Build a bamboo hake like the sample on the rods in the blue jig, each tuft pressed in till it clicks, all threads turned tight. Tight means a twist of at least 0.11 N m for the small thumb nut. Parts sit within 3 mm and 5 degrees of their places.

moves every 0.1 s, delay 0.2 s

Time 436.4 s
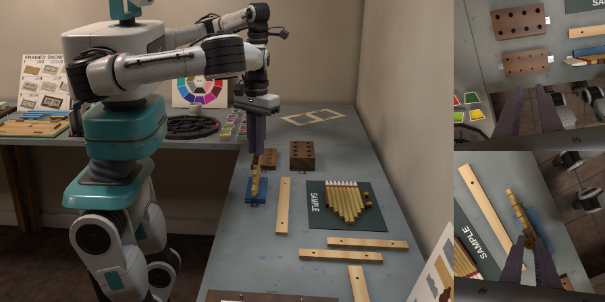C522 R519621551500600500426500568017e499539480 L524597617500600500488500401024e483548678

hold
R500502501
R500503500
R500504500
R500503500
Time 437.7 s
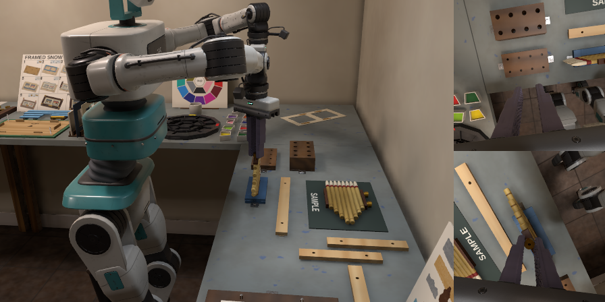C522 R518624551500600500428500569017e499540480 L524597617500600500488500401024e483548678

R500500500500551500500
R500500500500552500500
R500500500500552500500
R500500500500552500500e499492503
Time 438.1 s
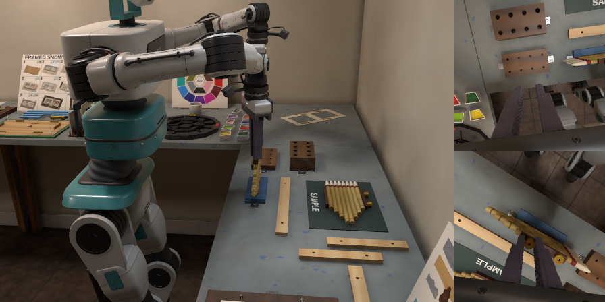C522 R518624551500600500484500599017e499539481 L524597617500600500488500401024e483548678

R500500501500552500500
R500500501500553500500
R501500500500553499500
R501500500500552499500
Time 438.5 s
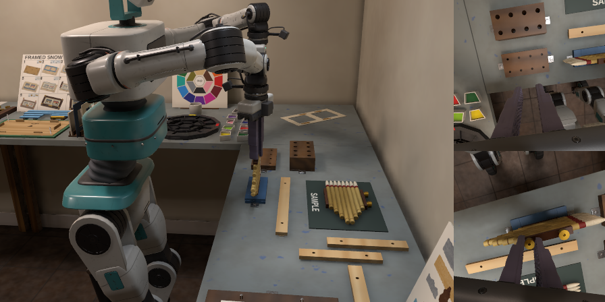C522 R518624551500600500559500580017e498536482 L524597617500600500488500401024e483548678

R500500500500552500500e499492503
R500500500501553500500
R500500500501553499500
R501500500500552499500e498490505
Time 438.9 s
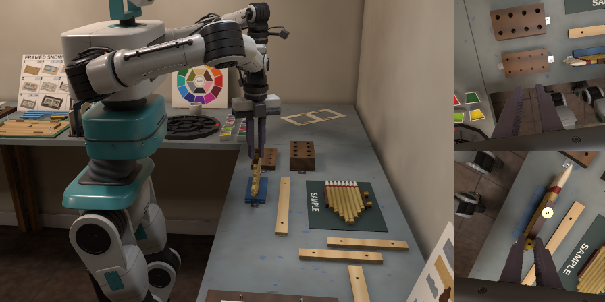C522 R518624551500600500599500513017e498533483 L524597617500600500488500401024e483548678

R501500500500552500500
R500500500500552500500
R500500500500553499500
R500500500500553499500e497487506
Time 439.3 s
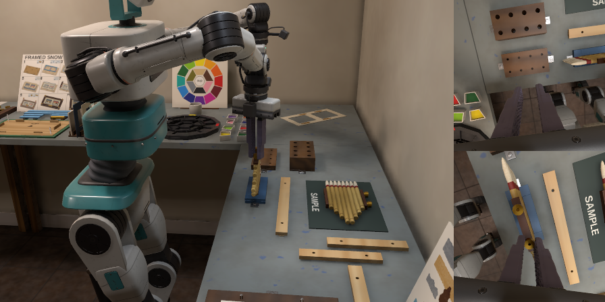C522 R518624551500600500578500437017e497530484 L524597617500600500488500401024e483548678

R500500500500552500500
R500500500500552500500
R500500500500552500500
R500500500500553500500e496487508
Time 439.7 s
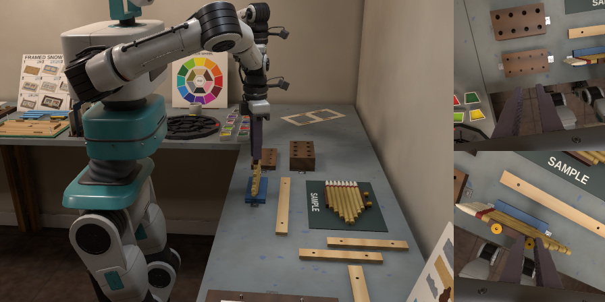C522 R518624551500600500509500400017e496525487 L524597617500600500488500401024e483548678

R500500500500553500500
R500500500500552499500
R500500500500552499500
R501500500500552500500
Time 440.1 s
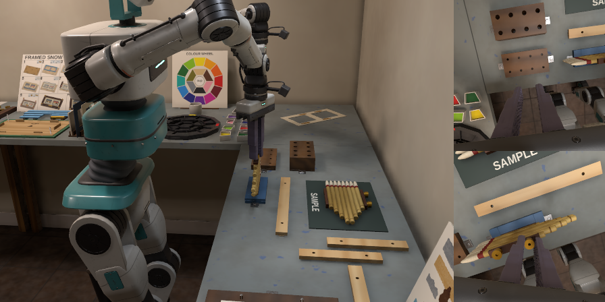C522 R518624551500600500434500425017e495520490 L524597617500600500488500401024e483548678

R501500500500553500500
R500500500500549499500
R500500500500530499500
hold
